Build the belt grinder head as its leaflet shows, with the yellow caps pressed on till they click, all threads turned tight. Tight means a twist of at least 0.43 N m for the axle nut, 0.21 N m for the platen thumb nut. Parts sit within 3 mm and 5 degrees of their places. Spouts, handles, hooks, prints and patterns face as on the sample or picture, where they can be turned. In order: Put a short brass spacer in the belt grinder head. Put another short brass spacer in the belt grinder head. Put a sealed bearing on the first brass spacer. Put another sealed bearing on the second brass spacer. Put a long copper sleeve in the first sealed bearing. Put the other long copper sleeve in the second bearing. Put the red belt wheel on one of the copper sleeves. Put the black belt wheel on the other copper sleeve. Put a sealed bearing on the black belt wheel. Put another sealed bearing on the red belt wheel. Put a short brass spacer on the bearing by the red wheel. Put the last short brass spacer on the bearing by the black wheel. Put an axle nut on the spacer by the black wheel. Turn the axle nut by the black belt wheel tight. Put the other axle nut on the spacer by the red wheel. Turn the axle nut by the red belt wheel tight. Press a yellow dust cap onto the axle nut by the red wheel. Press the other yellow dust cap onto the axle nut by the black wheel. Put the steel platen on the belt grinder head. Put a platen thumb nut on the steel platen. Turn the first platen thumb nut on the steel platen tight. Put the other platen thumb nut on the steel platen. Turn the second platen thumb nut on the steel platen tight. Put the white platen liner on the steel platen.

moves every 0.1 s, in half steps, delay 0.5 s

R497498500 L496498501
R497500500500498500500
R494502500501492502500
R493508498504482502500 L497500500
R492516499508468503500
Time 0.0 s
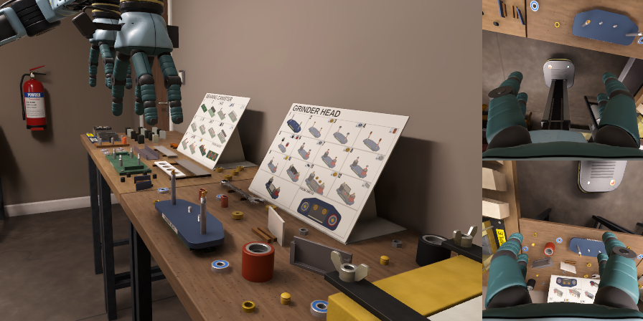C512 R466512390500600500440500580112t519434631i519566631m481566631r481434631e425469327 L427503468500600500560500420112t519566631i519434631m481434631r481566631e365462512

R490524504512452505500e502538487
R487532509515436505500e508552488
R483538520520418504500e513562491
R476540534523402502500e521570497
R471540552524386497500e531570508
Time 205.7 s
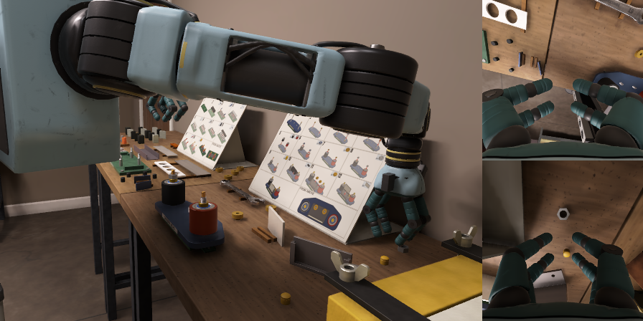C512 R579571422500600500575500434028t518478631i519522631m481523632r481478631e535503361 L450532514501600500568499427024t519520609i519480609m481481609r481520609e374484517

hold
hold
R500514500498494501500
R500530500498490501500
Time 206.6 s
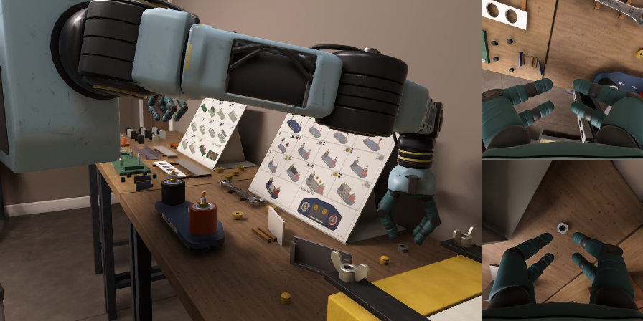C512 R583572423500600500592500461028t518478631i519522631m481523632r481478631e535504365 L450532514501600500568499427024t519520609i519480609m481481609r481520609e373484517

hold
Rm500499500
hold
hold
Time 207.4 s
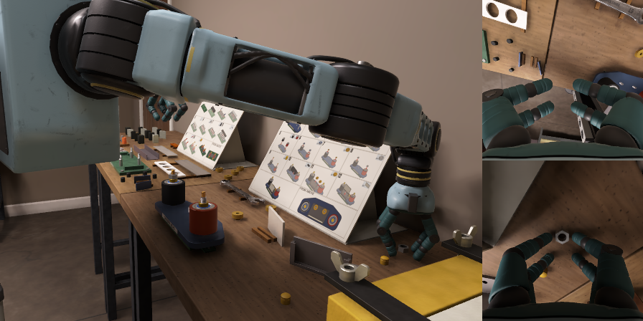C512 R584580424501600500594499466028t518478631i519521631m481522631r481478631e535507367 L450532514501600500568499427024t519520609i519480609m481481609r481520609e374484517

Rt500504501i500495500m500494500r500504501
Rt500505500i500495500m500494500r500505500
Rt500499500i500500499m500494500r500506500
Rt500502499i500497499m500498499r500502499
Rt500508497i500489495m500491496r500509496
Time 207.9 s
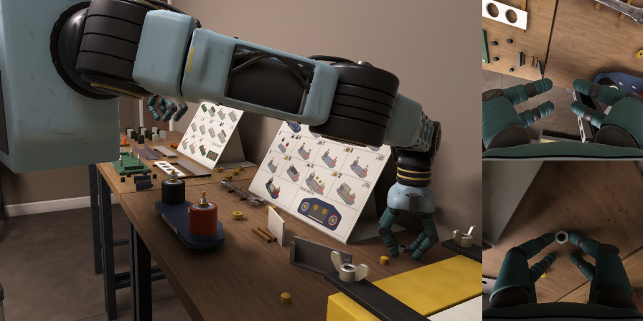C512 R584579423501600500594499466018t518482631i519516631m481519631r481482631e535507367 L450532514501600500568499427024t519520609i519480609m481481609r481520609e374484517

Rt500514495i500480492m500484492r500515493
Rt500517493i500475488m500480489r500520489
Rm500485492r500515492
Rt500515494
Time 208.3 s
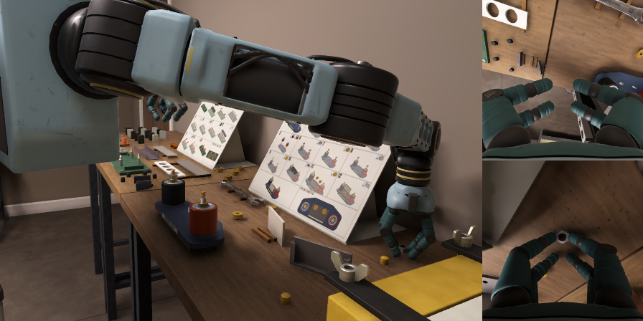C512 R584579424501600500594500466017t518483631i519516631m481512631r481487631e535507367 L450532514501600500568499427024t519520609i519480609m481481609r481520609e374484517

R497498497i500476489
R497492497
R497484497
R496470498
R495456497
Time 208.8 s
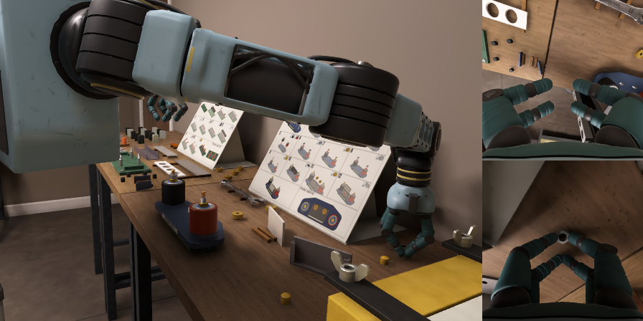C512 R584580424501600500594499466013t518486631i519515631m481505628r481494628e535507367 L450532514501600500568499427024t519520609i519480609m481481609r481520609e374484517

R490436488
R479414476e507460457
R469396464
R459388453
R454386447
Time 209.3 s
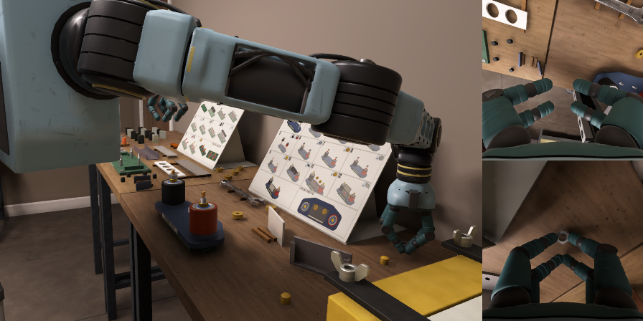C512 R584576423501600500594500466013t518486631i519515631m481505628r481494628e535506365 L450532514501600500568499427024t519520609i519480609m481481609r481520609e373484517

R453386446
R453386446
R454388447
R458400452
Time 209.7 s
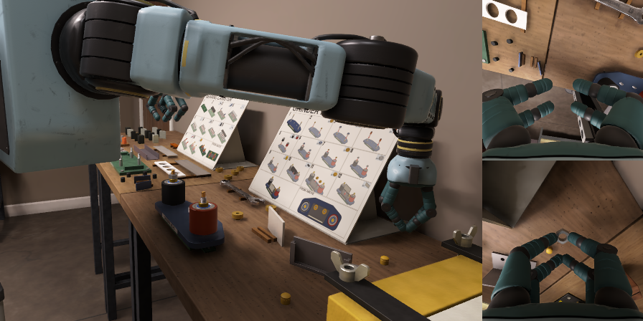C512 R580561419501600501594499466013t518486631i519515631m481505628r481494628e536499355 L450532514501600499568499427024t519520609i519480609m481481609r481520609e373484517

R466420461
R476446473
R487470485
hold
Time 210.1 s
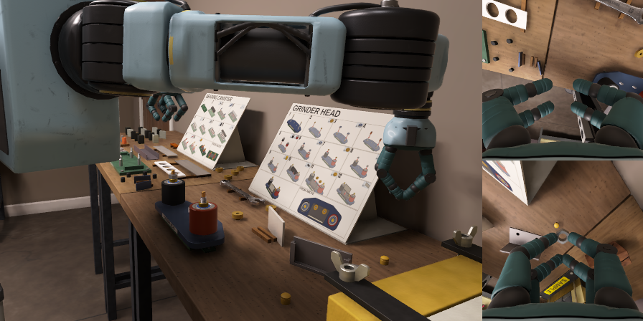C512 R573543410501600501594499466013t518486631i519515631m481505628r481494628e534493343 L450532514501600499568499427024t519520609i519480609m481481609r481520609e374484517

R496494498498500501500
hold
hold
B500501499
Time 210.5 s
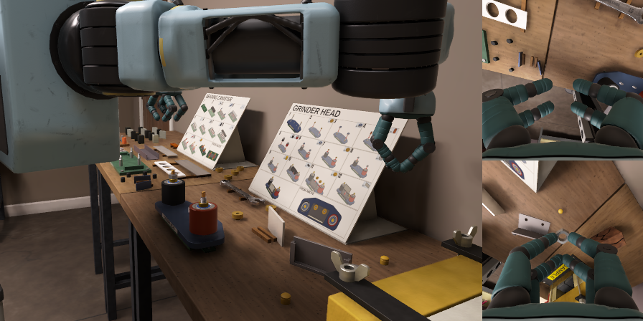C512 R568532405501600500594499466013t518486631i519515631m481505628r481494628e532491338 L450532514501600500568499427024t519520609i519480609m481481609r481520609e374484517

B499506489
B498516472
B497526455
B496533443
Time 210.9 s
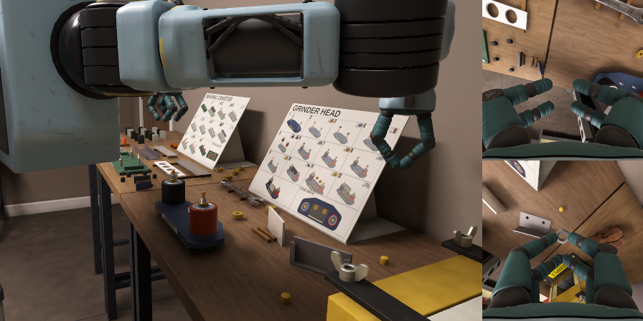C512 R568531405500600500594500466013t518486631i519515631m481505628r481494628e532490339 L450532514501600500568499427024t519520609i519480609m481481609r481520609e374484517

R493496504 B495535439
B496533444
B497526456
B498515474
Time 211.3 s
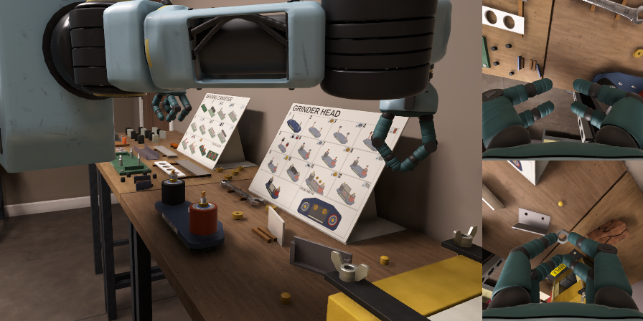C512 R565532397500600500591500459013t518486631i519515631m481505628r481494628e523490334 L455532514500600500562500422024t519520609i519480609m481481609r481520609e378484523

hold
hold
hold
hold
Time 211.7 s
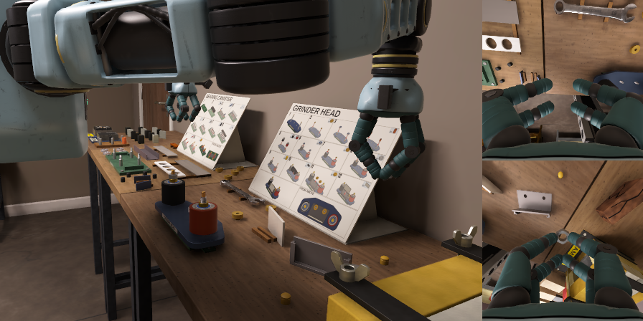C512 R552531383500600500583499445013t518486631i519515631m481505628r481494628e502490327 L463532517501600499549499413024t519520609i519480609m481481609r481520609e389484537

hold
hold
hold
hold
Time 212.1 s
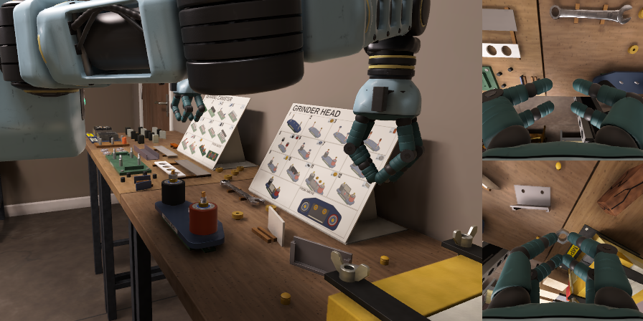C512 R552532381500600500582500443013t518486631i519515631m481505628r481494628e500491326 L465532516500600500548499412024t519520609i519480609m481481609r481520609e391484538

hold
R484500506500488500500
R468502518500472500500
R442504534500450500500
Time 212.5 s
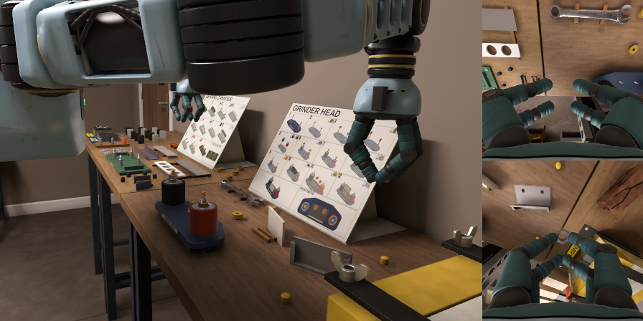C512 R551532382500600500582500443013t518486631i519515631m481505628r481494628e500490326 L464532516500600499548499412024t519520609i519480609m481481609r481520609e391484538

R423508546500432500500
R410510555500418500500
R405510559500412500500
R402510561501410502500
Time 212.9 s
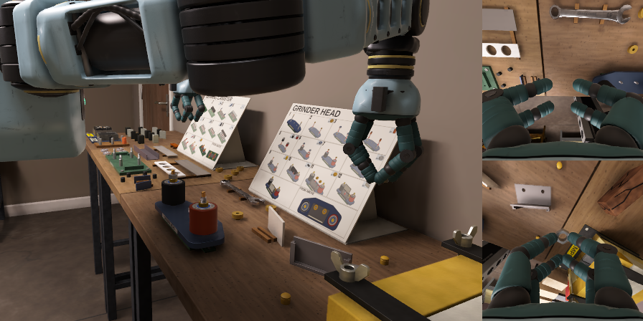C512 R550532382500600500585500448013t518486631i519515631m481505628r481494628e499491326 L464532516500600499548499412024t519520609i519480609m481481609r481520609e391484538

R402510564501410502500
R402512567501410502500
R402512570500410503500
R402512570500410503500e527500543
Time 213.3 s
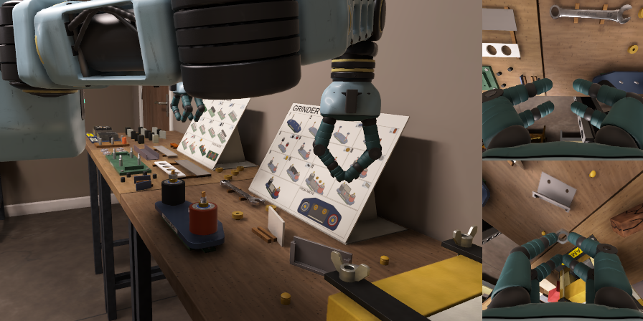C512 R537533390501600499599499487013t518486631i519515631m481505628r481494628e499491325 L464532516500600499548499412024t519520609i519480609m481481609r481520609e391484538

R400510571500408503500e530500550
R399510572501408502500e533500562
R397510574501410502500e533504569
R397512574501412502500e533502580
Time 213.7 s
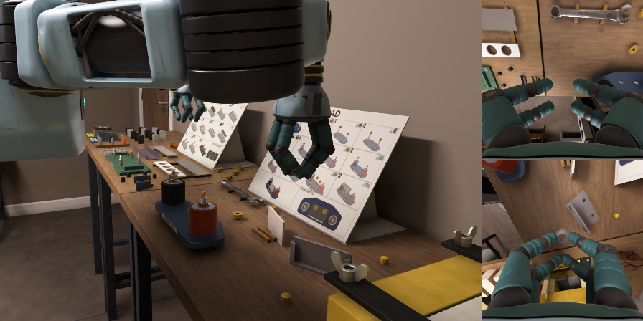C512 R521535401501600500593499537013t518486631i519515631m481505628r481494628e501492328 L464532516500600499548499412024t519520609i519480609m481481609r481520609e391484538

R401510572501414502500
R413508562501426502500
R433506548501444502500
R457504527500466500500
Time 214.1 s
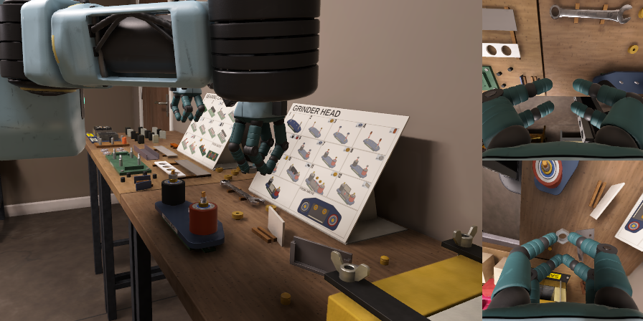C512 R505537413501600500563499578013t518486631i519515631m481505628r481494628e506492337 L464532516500600499548499412024t519520609i519480609m481481609r481520609e391484538

R478502511
hold
R497500500501498502500
R499500498
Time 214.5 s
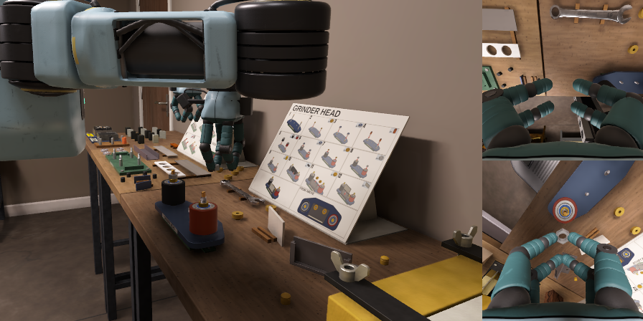C512 R491539424501600500524499597013t518486631i519515631m481505628r481494628e510493350 L464532516500600499548499412024t519520609i519480609m481481609r481520609e391484538

hold
hold
R499516498
R499536498
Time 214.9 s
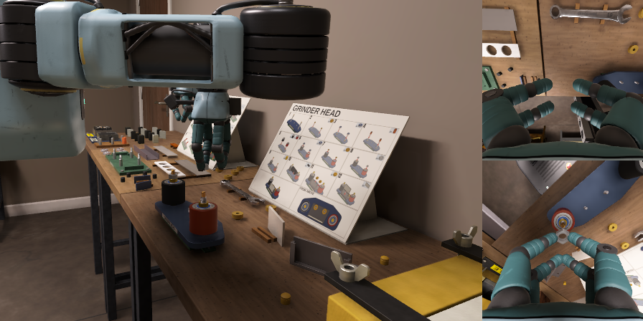C512 R488539426501600500517500599013t518486631i519515631m481505628r481494628e511493353 L464532516500600499548499412024t519520609i519480609m481481609r481520609e391484538

R502554499
R502560499500500500500
R500554497
R499544498
R497534497
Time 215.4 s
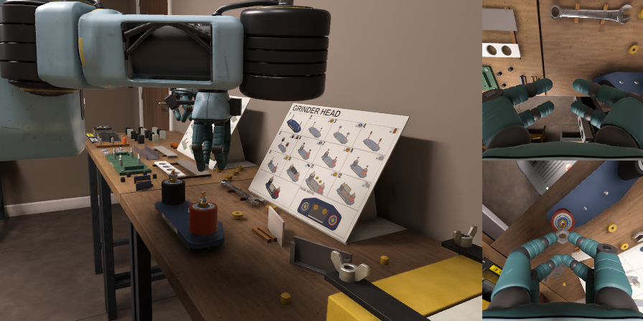C512 R488540426500600501517499599013t518486631i519515631m481505628r481494628e511494353 L464532516500600499548499412024t519520609i519480609m481481609r481520609e391484538

R499528498500500500500
R499518498
hold
hold
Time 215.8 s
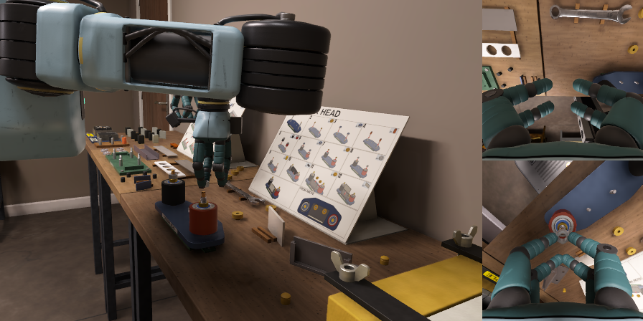C512 R489550426500600500517500599013t518486631i519515631m481505628r481494628e510498352 L464532516500600499548499412024t519520609i519480609m481481609r481520609e391484538

hold
R498502494500532500500
R495502488500564500500
R491502484500602500500
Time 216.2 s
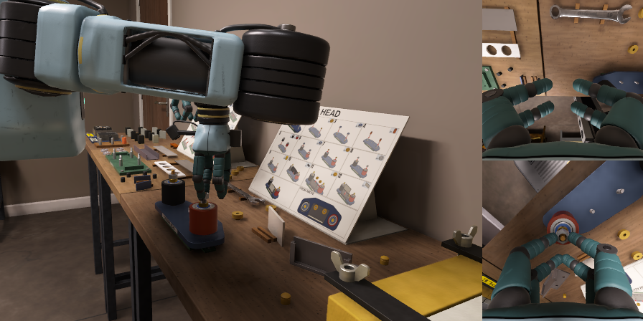C512 R489554426500600500517500599013t518486631i519515631m481505628r481494628e510500352 L464532516500600499548499412024t519520609i519480609m481481609r481520609e391484538

R487502482499628498500
R483502483499644498500e498504494
R480502486500650500500e497502497
R477502491500652500500
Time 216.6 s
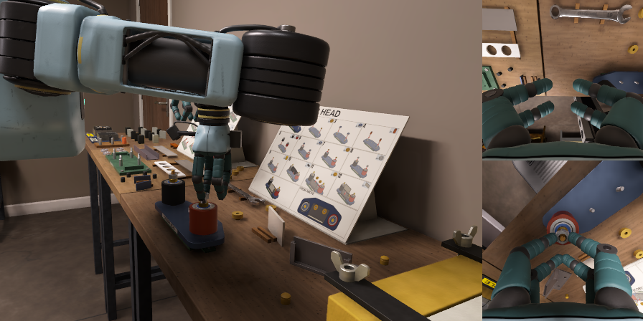C512 R488554425500600500530500595013t518486631i519515631m481505628r481494628e510500352 L464532516500600499548499412024t519520609i519480609m481481609r481520609e391484538

R475502495500652500500
R476502500500652500500
R476502505500652500500
R478502511500652500500
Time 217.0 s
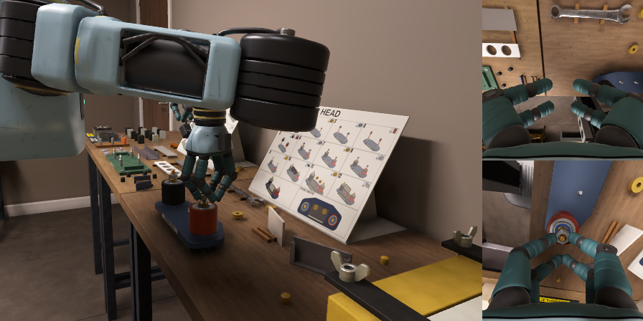C512 R486554423500600500586500550013t518486631i519515631m481505628r481494628e510501350 L464532516500600499548499412024t519520609i519480609m481481609r481520609e391484538

R481502514500652500500
R486502517500654500500
R489502520500654500500
R494502521500654500500e502510527
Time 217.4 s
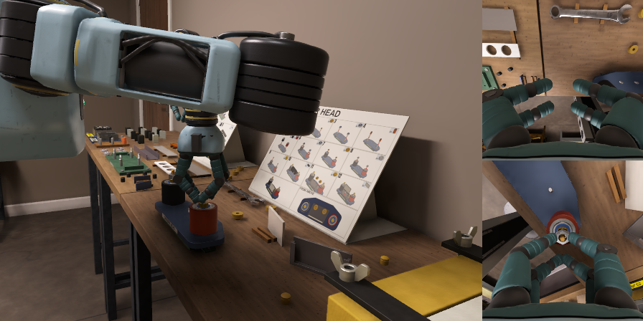C512 R482554422500600500595500468013t518486631i519515631m481505628r481494628e510502351 L464532516500600499548499412024t519520609i519480609m481481609r481520609e391484538

R498502523500652500500
R503502521500652500500
R507502520501652502500
R513502518501652502500
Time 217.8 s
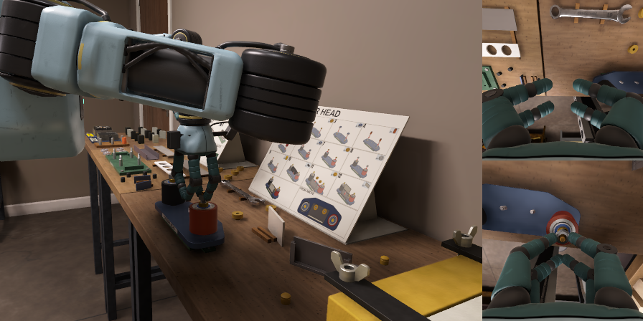C512 R480554425500600500538500408013t518486631i519515631m481505628r481494628e510505355 L464532516501600499548499412024t519520609i519480609m481481609r481520609e391484538

R517502514500652500500
R519502510500652500500
R521502506502652499500
R524502500502652499500
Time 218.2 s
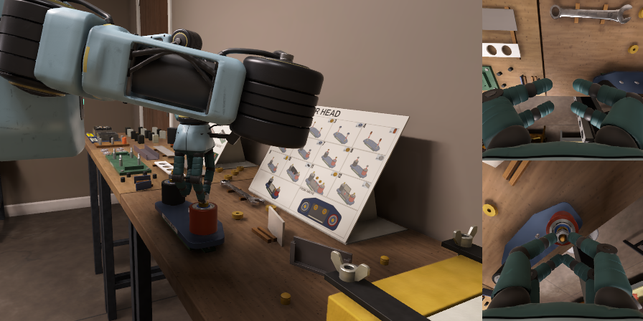C512 R480554429500600500456500410013t518486631i519515631m481505628r481494628e510507359 L464532516500600499548499412024t519520609i519480609m481481609r481520609e391484538

R523502496500650500500
R520502493500636500500
R515502490500616500500e498504486
R509502492502578499500
